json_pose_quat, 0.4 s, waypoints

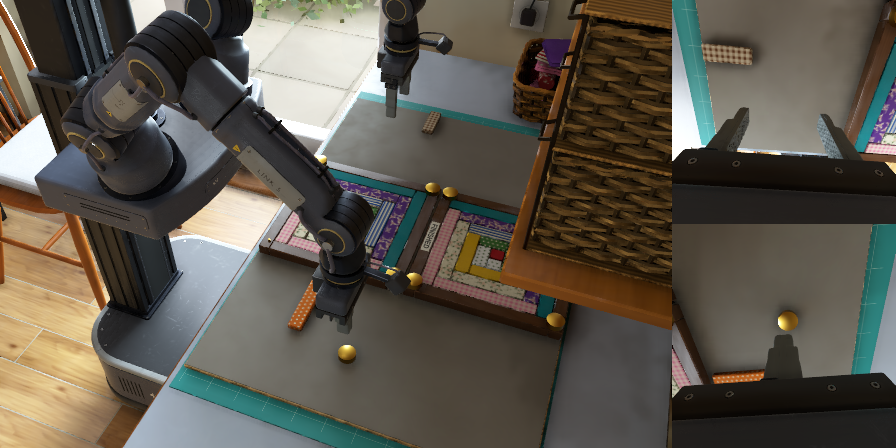R 543 -321 827, 1 0 -100, 0 -100 0, 0. L 447 241 868, 0 0 -100, 0 -100 0, 79. Camera 785 -948 1716, -27 66 -70, 93 37 -1
{"right": {"position": [0.543, -0.321, 0.827], "rotation": [0.002, 1.000, 0.000, 0.006], "gripper": 0.000}, "left": {"position": [0.447, 0.241, 0.868], "rotation": [0.000, -1.000, 0.002, -0.001], "gripper": 0.079}}

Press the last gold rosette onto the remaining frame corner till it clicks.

{"right": {"position": [0.545, -0.323, 0.810], "rotation": [0.000, 1.000, -0.002, 0.000], "gripper": 0.041}, "left": {"position": [0.447, 0.241, 0.867], "rotation": [0.001, -1.000, 0.003, 0.000]}}
